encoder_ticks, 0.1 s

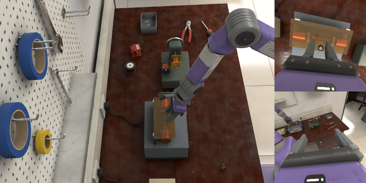R joints -1 11 -17 120 61 68 48, 404 -98 482, 20 92 -33, 98 -20 2, 94. L joints 95 26 4 112 36 -1 142, 17 658 177, 0 38 -93, 100 0 0, 35. Torso joints 372. Camera -809 678 1408, 61 8 -79, 2 -100 -8
2033,2171,1850,3418,2741,2825,2597,94,3126,2348,2090,3322,2458,2040,3659,35,372

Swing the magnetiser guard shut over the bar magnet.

2033,2171,1850,3418,2741,2824,2598,94,3120,2350,2086,3322,2459,2040,3660,36,372
